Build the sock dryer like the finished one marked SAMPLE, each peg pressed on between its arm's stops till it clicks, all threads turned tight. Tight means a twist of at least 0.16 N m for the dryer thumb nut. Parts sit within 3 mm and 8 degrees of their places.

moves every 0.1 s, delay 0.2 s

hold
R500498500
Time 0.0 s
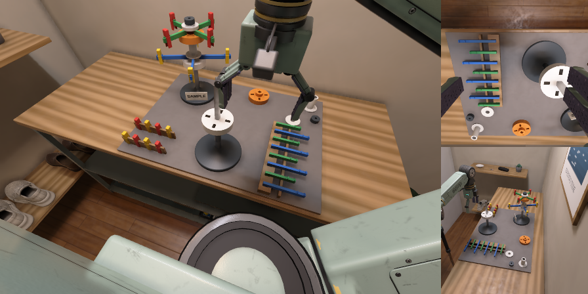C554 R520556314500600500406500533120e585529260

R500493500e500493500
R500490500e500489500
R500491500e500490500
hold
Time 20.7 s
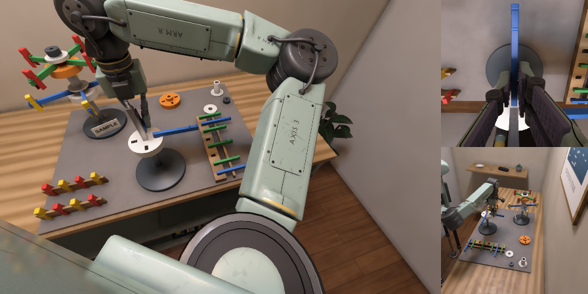C554 R450584336500600501596500528014e538543326

hold
hold
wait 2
R500490500
R502481499499501499500
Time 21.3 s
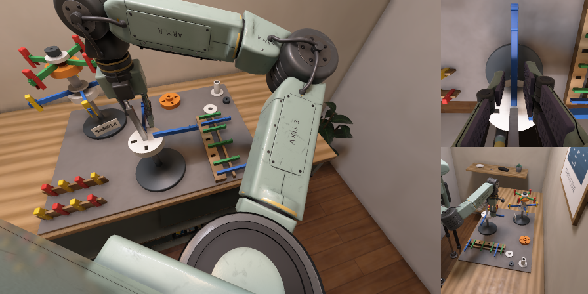C554 R450584336500600501596500528024e538543326

R514479495499509499500
R529485491500519500500
R542493487500526500500
R548497485500530500500e546494472
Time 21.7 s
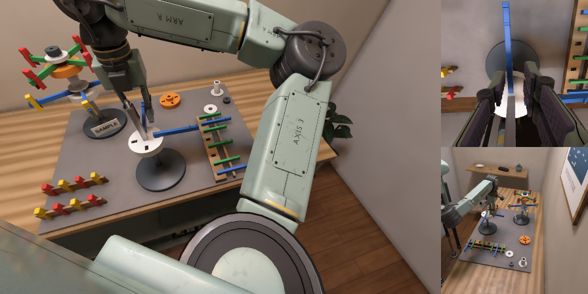C554 R453578335500600500598500520024e539539324

R550500484500532500500e547497468
R551502484500533500500e547498463
R551506484499534500500e545499459
R549511484499534499500e542500457
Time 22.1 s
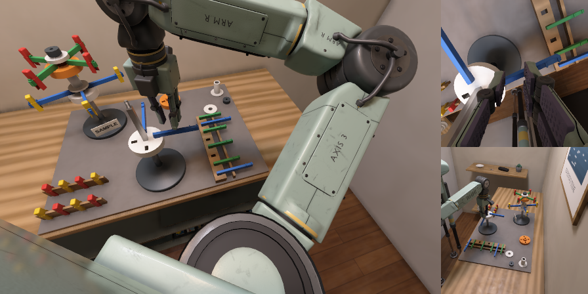C554 R473577328500600501598501478024e557537313

R547520485499536499500
R542527487499535500500
R538535488499534500500
R533539489500533500500
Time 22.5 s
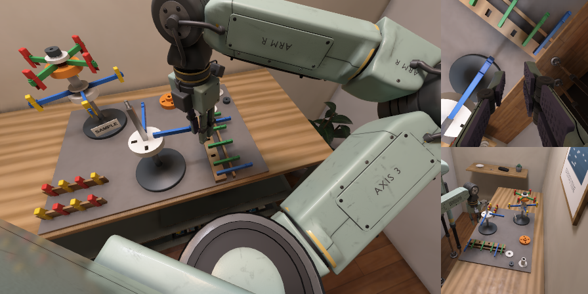C554 R492583322500600500576500435024e574537296

R528540491500530499500e519509468
R524539493500526499500
R516535495500518500500
R508527497500509500500
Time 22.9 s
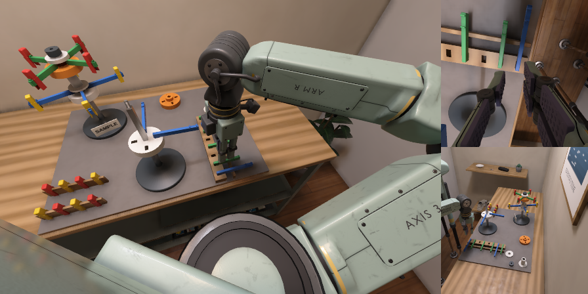C554 R506600318500600500536500407024e587541277

R502514499
R501505500
R500500500
hold
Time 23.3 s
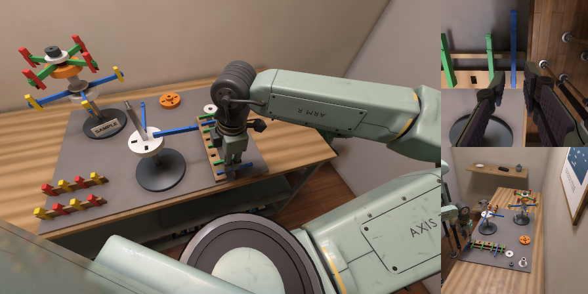C554 R508608317500600500528500404024e588543274

R500501500
R500509501
R500517501
R499523501
R499523500
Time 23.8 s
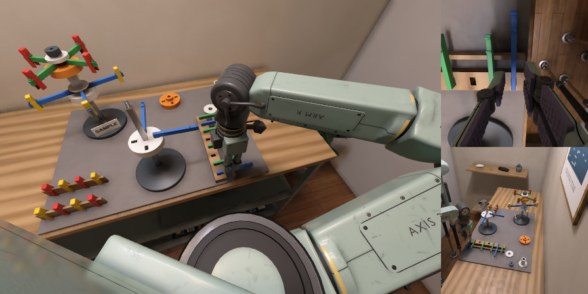C554 R508610317500600500529500404024e588544275

R500517500
R500511500
hold
hold
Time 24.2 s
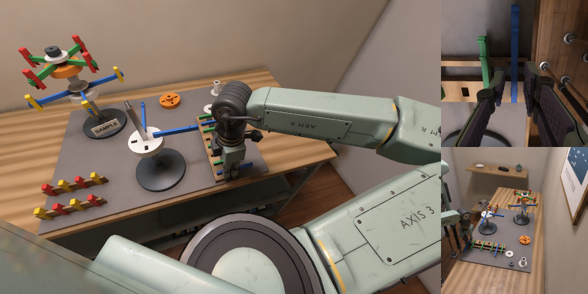C554 R508618317500600500529500404024e588547277

R500500500
R500500500500500500476
hold
hold
hold
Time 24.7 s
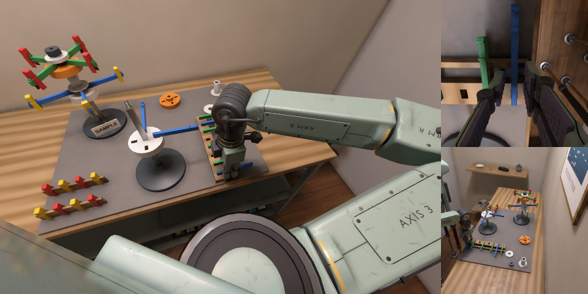C554 R508619317500600500529500404024e588547277

hold
hold
hold
hold
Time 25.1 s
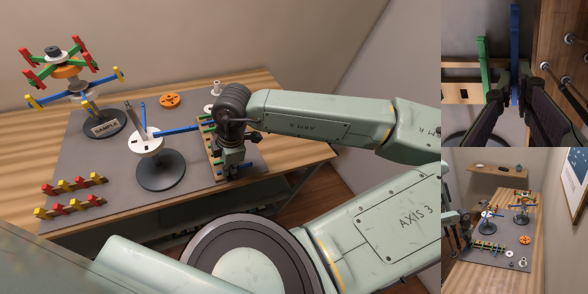C554 R508619317500600500529500404008e588547277

hold
hold
hold
hold
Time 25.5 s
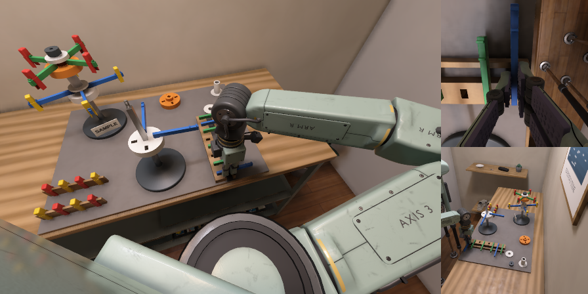C554 R508619317500600500529500404007e588547277

R500490500e501499498
R499480499500499500500e500496497
R495471497500494500500
R488468495500486500500
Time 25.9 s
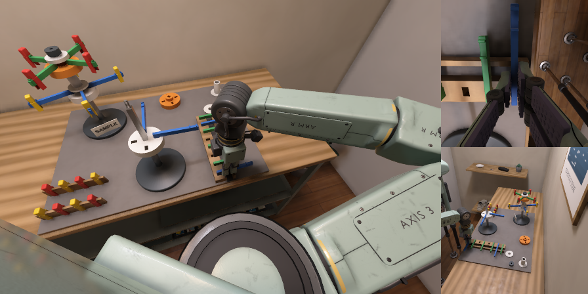C554 R508616317500600500529500404007e588547277

R477468490500473500500
R468470485499461500500
R463470482499454500500e480500540
R462471482499454500500e476500543
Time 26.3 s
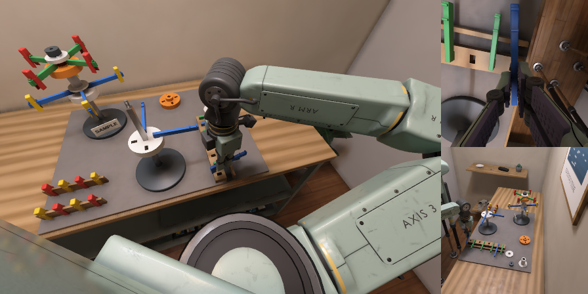C554 R499602313500600500560500420007e584543282

R461471482500453500500e471498544
R462471482500454500500e466496543
R462471482499454500500e462496543
R462470482499453500500e456495543
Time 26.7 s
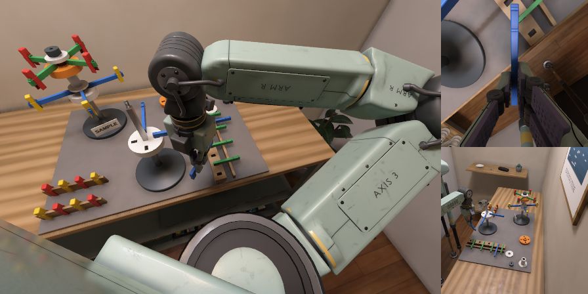C554 R484590306500600501596500472007e573541300

R462471482499454500500e453495540
R462471483500454500500e449496537
R463476488500455500500
R464479494500454501500
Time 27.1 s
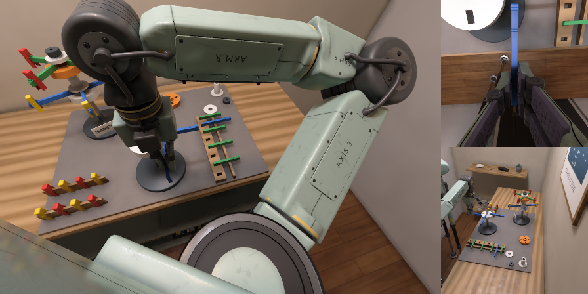C554 R471579300501600500596499530007e559540313

R465485503499453501500e457501521
R467491512500454500500e464498514
R469498523500454500500e473498509
R470503531500454501500e479502508
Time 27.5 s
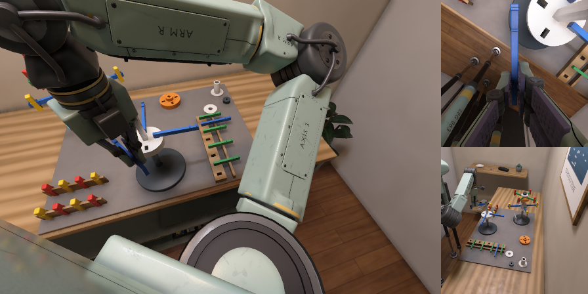C554 R455571299501600500552500586007e536539325

R471508538500454501500e481507508
R474511539501457501500e485503505
R481514531501467501500e490505504
R489514519501480501500
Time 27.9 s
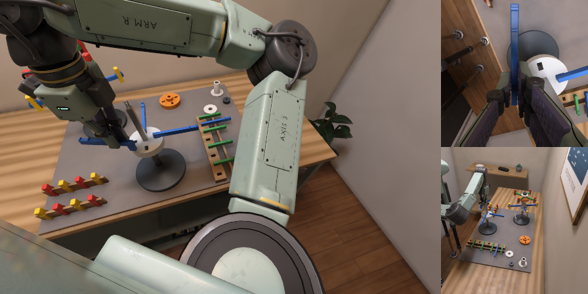C554 R443573313501600499490501600007e527540328

R496511509501491501500
hold
hold
hold
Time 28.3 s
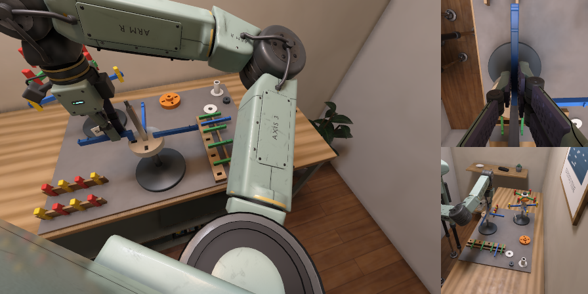C554 R440578318500600500472500596007e526543330

R500500500
R500501500
R500502499
R500504499
R500505500
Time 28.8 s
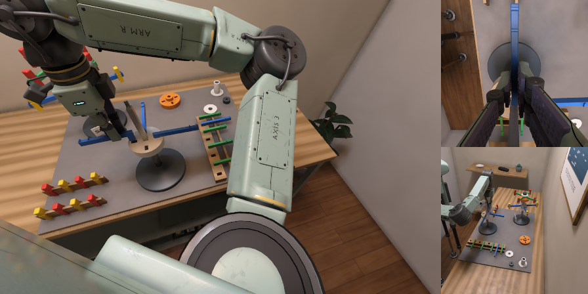C554 R440578318500600500472500596007e526543330

R500506500
R500506500
R500506500
R500506500
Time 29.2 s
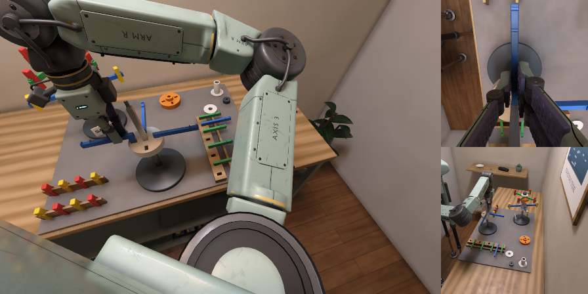C554 R440580318500600500472500596007e526544330

R500505500
R500505500
R500506500
R500506500
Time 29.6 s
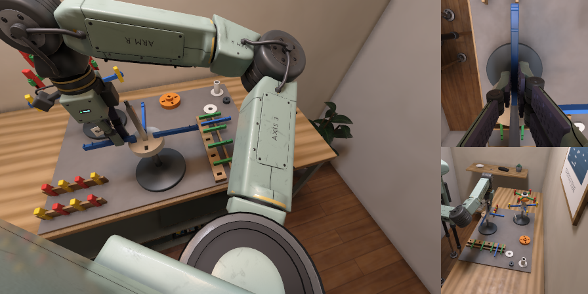C554 R440582318500600500472500596007e526545330

hold
R500501500
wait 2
R500500500500500500517
hold
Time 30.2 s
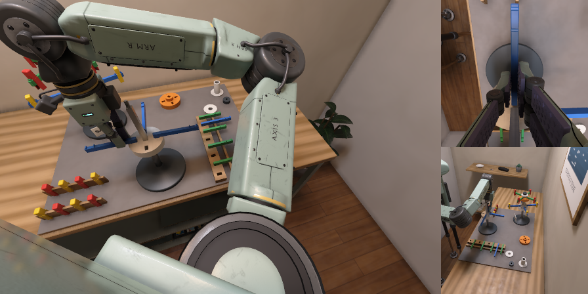C554 R440584318500600500472500596007e526546331

hold
hold
hold
hold
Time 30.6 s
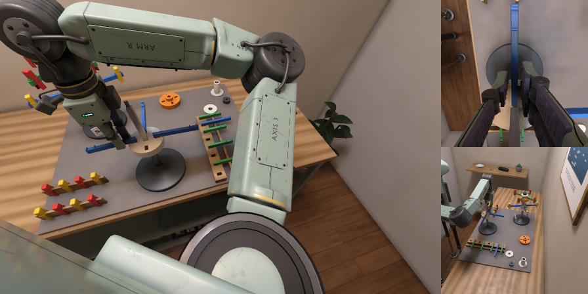C554 R440584318500600500472500596024e526546331

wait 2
R500489501
R501479503500504500500
R508479516500519500500
R516487530500536500500
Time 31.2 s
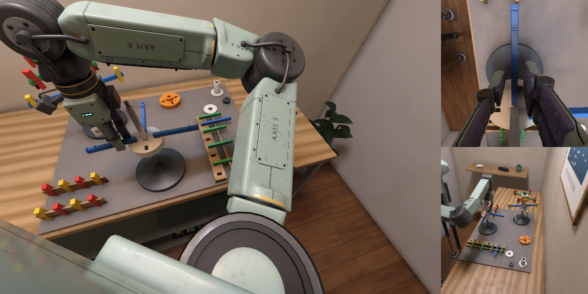C554 R440581318500600500472500596024e526544330

R521495540500546500500
R521498540500548500500
R521500540500548500500
R522501540500549499500
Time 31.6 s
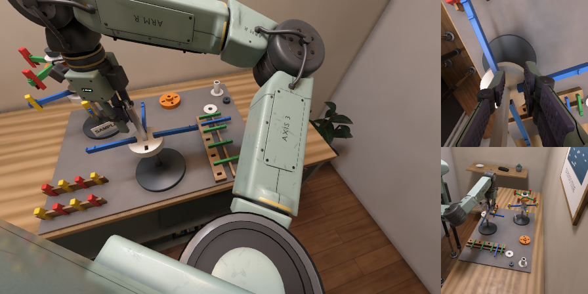C554 R445576328500600500514500599024e532539326

R523503538500549500500e515492490
R524506534501548500500e515494491
R526511531501548500500e517496490
R528515527501548499500e518507495
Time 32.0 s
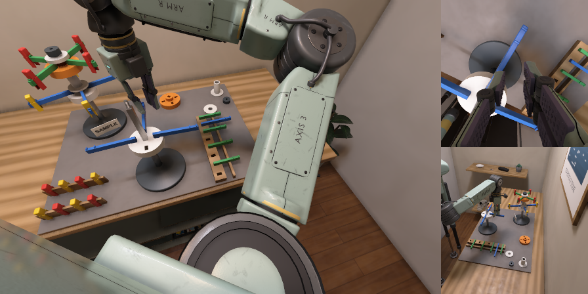C554 R455577346500600499579501561024e541534321

R531519523500549500500e521511495
R532522519500549500500e523507491
R534524517501548500500e523507490
R534525516501548499500e523515493
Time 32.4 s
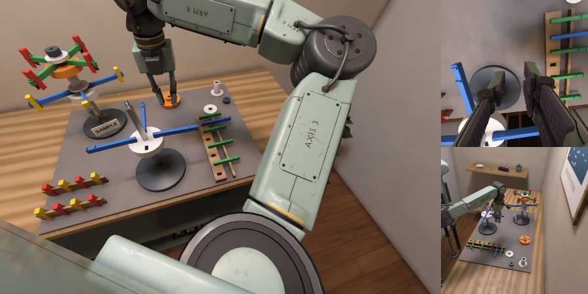C554 R466583356500600499600500506024e547537319

R534525516500548499500e522514492
R534526516500548500500
R533525515500548500500
R532526514500545500500
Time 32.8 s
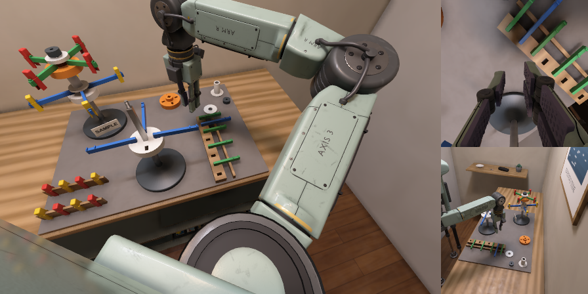C554 R481594363500600500575500434024e558541314

R523526510500532500500
R513525506500518499500
R504516502
R500506500501501500500
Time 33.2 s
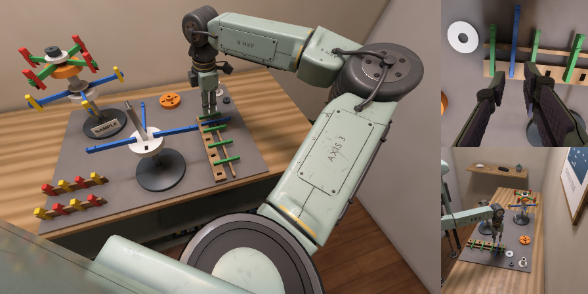C554 R492605368500600499531500405024e563543311

hold
hold
R499508501
R499517502
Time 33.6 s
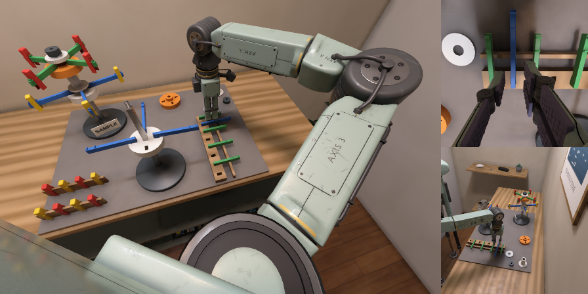C554 R493608368500600500528500404024e563544311

R499524501
R500524500
R500518500
R500511500
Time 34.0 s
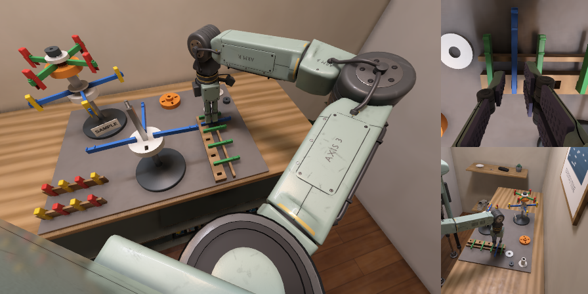C554 R493615369500600500528500404024e563547313

R500504500
hold
hold
R500500500500500500476
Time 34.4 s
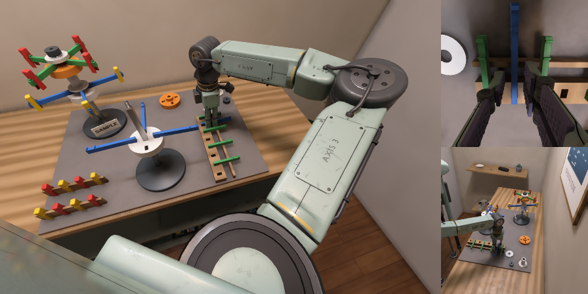C554 R493619369500600500528500404024e563548313

hold
hold
hold
hold
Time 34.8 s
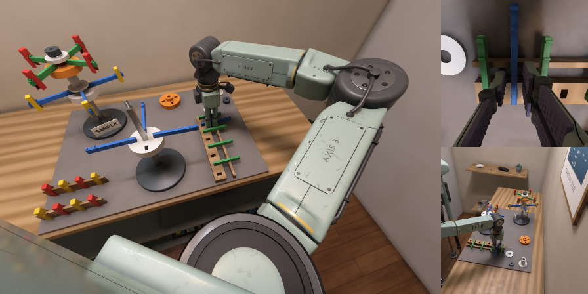C554 R493619369500600500528500404014e563548313

hold
hold
hold
hold
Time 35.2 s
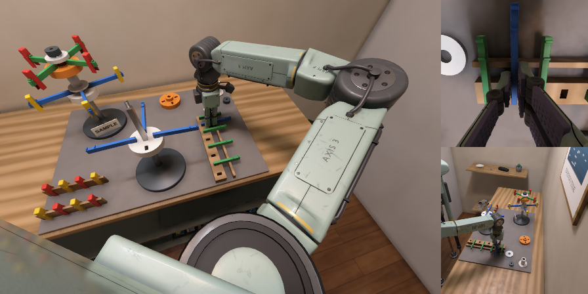C554 R493619369500600500528500404007e563548313

hold
R500490500
R500478499500498500500
R499469496500490500500
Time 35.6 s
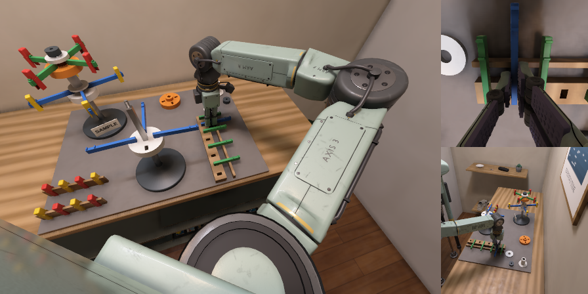C554 R493619369500600500528500404007e563548313

R498468491500480500500e501492496
R497472485499468500500e504497495
R497475480499458500500e505499495
R496477478500452500500e506501495
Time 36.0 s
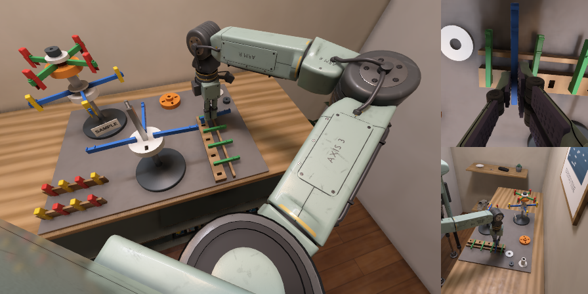C554 R492607366500600501545501411007e564544311

R496478479500452500500e505501496
R496478479500452500500e504502497
R496478478499453499500e503504499
R496478478499453499500
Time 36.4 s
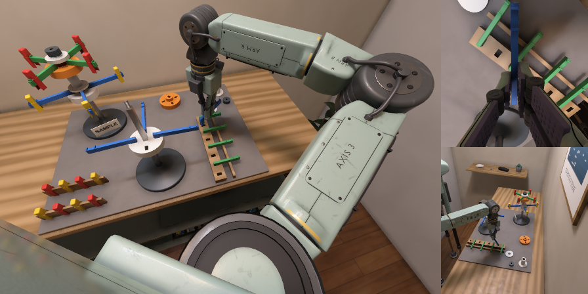C554 R491597358500600500591500458007e567545308

R496478478499451500500
R496478478499452500500
R496478478500452500500e501491495
R495477478500451500500e500490496
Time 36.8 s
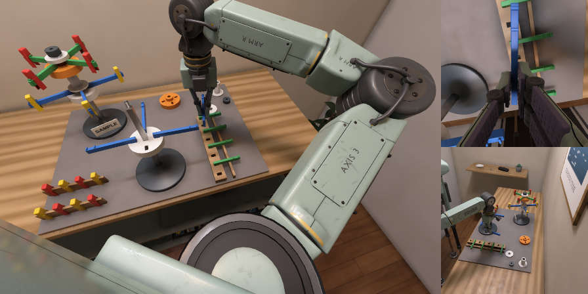C554 R489588349500600500597500524007e568546308

R496478478499452500500e500489495
R495479478499451500500e498491497
R493481478499451500500e497493499
R490484478500452500500e495492500
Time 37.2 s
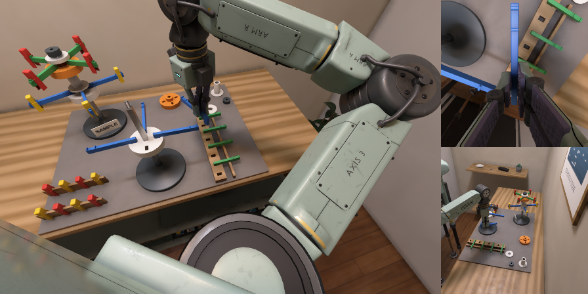C554 R487580341500600500567500574007e568543307

R488488479499452500500e493498506
R484492479499452500500e491495507
R481496479499451500500e488499511
R478500479500451500500e484504516
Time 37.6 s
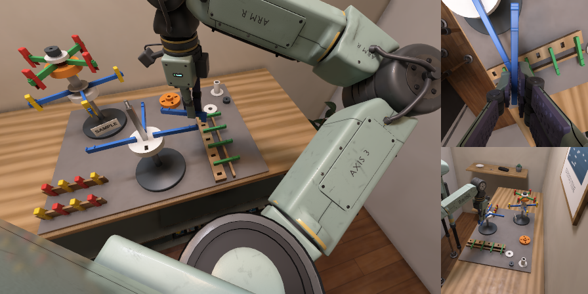C554 R484573332500600500505500600007e566540307

R476502479500451500500e483500514
R476502480499453500500e481500515
R476502479499452500500e480498514
R475503480499451501500e479501515
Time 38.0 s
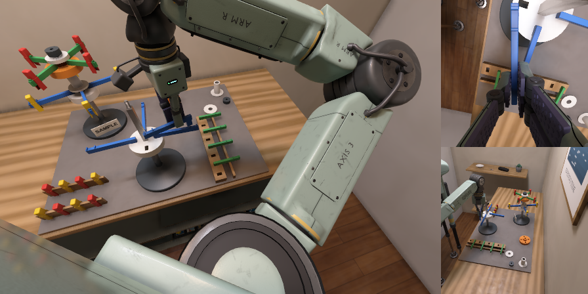C554 R475573323500600500441500580007e560540312

R476503480500451500500e475503517
R476503479500452500500e475501515
R477503480499454500500e475499513
R482508485499464500500
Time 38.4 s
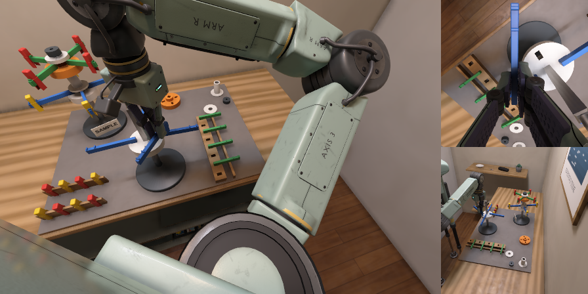C554 R465574315501600500403501525007e551540319

R488511491499477501500
R495509496500489501500
hold
hold
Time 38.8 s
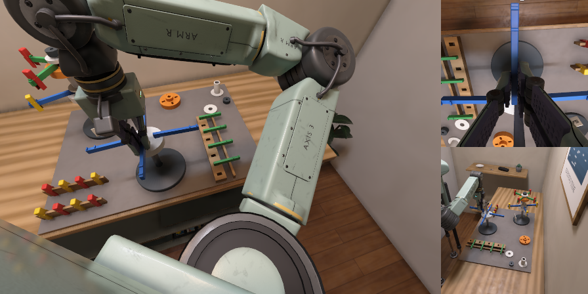C554 R458576309501600500403501475007e542542324

R500500500
hold
R500501500
R501502501499501499500
R501504501
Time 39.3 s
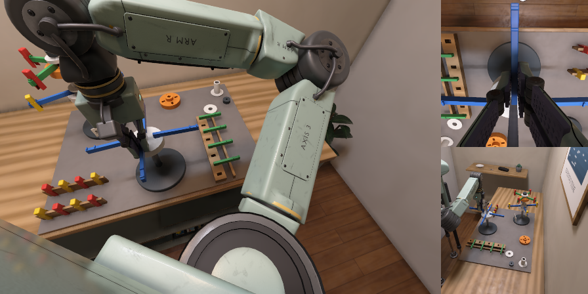C554 R457577308500600500404500471007e542543324

R500505500
R500506500
R500506500
R500506500
